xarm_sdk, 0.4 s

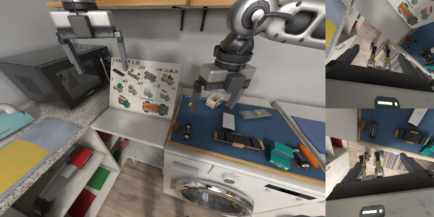R 348 -204 249, 0 0 -100, 0 -100 0, 110. L 457 104 344, 0 0 -100, 0 -100 0, 110. Base. Head -9 41. Camera 123 -14 460, 74 -12 -66, -16 -99 0
right.set_servo_cartesian([348.2, -204.2, 249.4, -180.0, 0.1, 0.0])
right.set_gripper_position(850)
left.set_servo_cartesian([456.8, 103.8, 344.3, 179.9, 0.0, 0.1])
left.set_gripper_position(850)
base.move(0.0, 0.0, 0.0)
head.move(-9.3, 41.2)

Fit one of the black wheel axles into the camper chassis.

right.set_servo_cartesian([348.1, -205.1, 249.4, -179.9, 0.0, 0.0])
left.set_servo_cartesian([456.6, 103.6, 344.5, 180.0, 0.0, 0.1])
base.move(0.7, 0.1, 8.2)
